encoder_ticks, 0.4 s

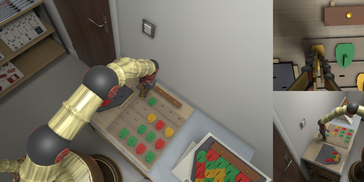R joints -3 44 24 67 0 52 3, 701 41 48, -12 -1 -99, 1 -100 1, 4. Torso joints 254. Base. Camera 284 -223 1042, 36 29 -89, 65 -76 2
2009,2547,2324,2809,2049,2637,2079,4,254,0,0,2048

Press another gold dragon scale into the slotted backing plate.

1994,2494,2324,2845,2050,2654,2094,0,254,0,0,2048
